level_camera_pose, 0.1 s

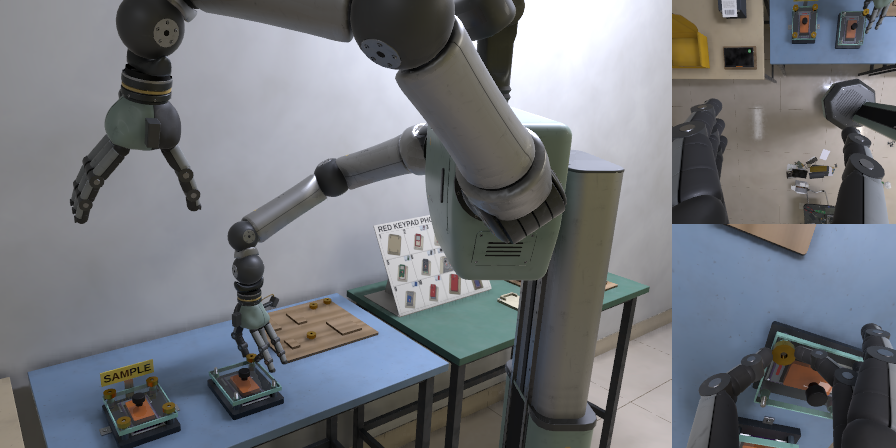R -204 744 1298, 1 100 1, 83 0 -56, 22, tips 0 -21 144, 23 87 141, 0 18 146, -23 86 142. L -264 201 751, -20 97 16, 86 9 50, 126, tips 0 76 145, 23 -74 147, 0 -74 147, -23 -74 147. Base. Camera 1588, 0 29 96, 100 -1 0
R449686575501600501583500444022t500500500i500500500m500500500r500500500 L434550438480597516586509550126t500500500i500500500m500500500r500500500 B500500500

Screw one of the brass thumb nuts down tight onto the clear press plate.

R449686575501600501565500424022t500499500i500503499m500499500r500504498
